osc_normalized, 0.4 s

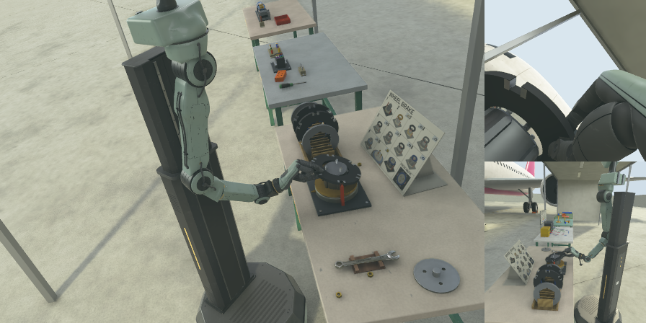R 302 313 154, 81 53 -25, 9 32 94, 0, tips 24 43 149, 22 68 150, 8 54 76, -14 52 67. Base. Camera 1037 -761 1156, -61 56 -56, 75 63 -19

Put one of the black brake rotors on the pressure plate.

[-0.007, -0.014, -0.104, -0.021, 0.001, 0.002, 1.00, 0.000, 0.000, 0.000, 0.000, 0.000, 0.000, 0.000, 0.000, 0.000, 0.000, 0.000, 0.000, 0.000, 0.000, 0.000]
